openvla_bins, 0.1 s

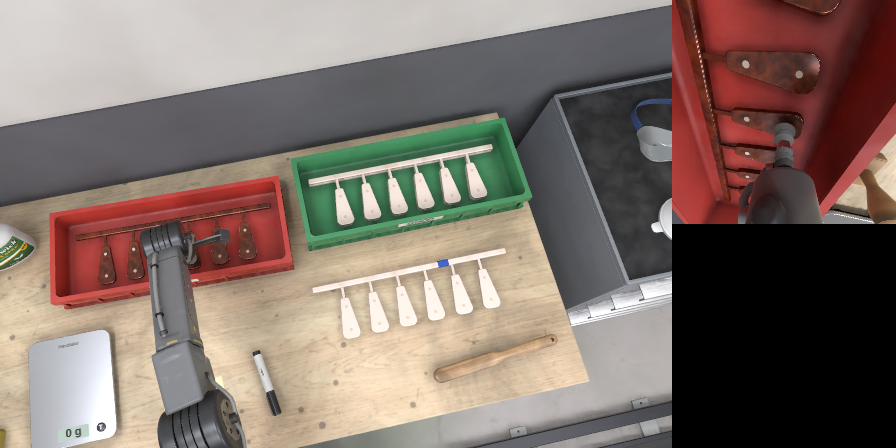R -316 75 1180, -3 20 98, 54 83 -15, 40. Base. Camera 1170, 0 -32 -95

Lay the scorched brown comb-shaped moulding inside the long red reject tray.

128 125 119 135 126 129 255 128 128 128
